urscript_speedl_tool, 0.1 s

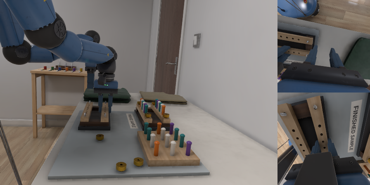R -126 231 820, 0 100 0, 99 0 15, 28. L -225 159 978, 0 100 0, -16 0 99, 42. Base. Camera 1067, 1 18 98, 100 -7 0

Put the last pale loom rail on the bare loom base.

speedl(in_tool([0.000, 0.000, 0.000, 0.00, 0.00, 0.00]), a=5) # right
rq_move(145) # right
speedl(in_tool([0.000, 0.000, 0.000, 0.00, 0.00, 0.00]), a=5) # left
rq_move(152) # left
set_base([0.000, 0.000, 0.00])
